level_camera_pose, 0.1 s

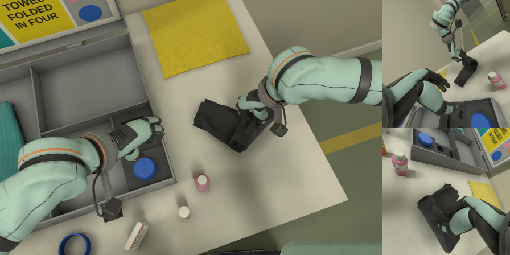R 120 596 248, 30 94 -19, -79 35 50, 4, tips 15 33 103, 17 49 105, 4 49 104. L -102 504 166, 9 99 11, -63 15 -76, 35, tips 12 -15 104, 18 -63 106, 3 -63 105. Base. Camera 666, -4 93 37, 100 5 0
R530649312530594481421535550004t500500500i500500500m500500500 L474626292509599511437515424035t500500500i500500500m500500500 B500500500

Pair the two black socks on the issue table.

R528649313539589477423545545000t500514494i500491496m499497498
